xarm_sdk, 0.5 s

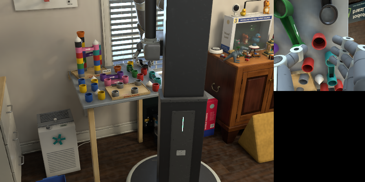R 658 152 812, 0 0 -100, 7 -100 0, 58, tips 0 -42 176, 30 39 178, 0 39 178, -30 39 178. Base. Camera -1356 247 1526, 91 -2 -42, -2 -100 -1
arm.set_servo_cartesian([657.5, 151.7, 812.4, 179.9, 0.2, 3.8])
arm.set_gripper_position(322)
arm.move_thumb(0.0, -41.6, 175.6)
arm.move_index(30.3, 39.4, 177.8)
arm.move_middle(0.0, 39.4, 177.8)
arm.move_ring(-30.3, 39.4, 177.8)
base.move(0.0, 0.0, 0.0)

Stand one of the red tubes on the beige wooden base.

arm.set_servo_cartesian([658.9, 153.2, 785.5, 179.9, 0.1, 3.8])
arm.set_gripper_position(326)
arm.move_thumb(0.0, -42.1, 175.6)
arm.move_index(30.3, 39.6, 177.6)
arm.move_middle(0.0, 39.6, 177.6)
arm.move_ring(-30.3, 39.6, 177.6)
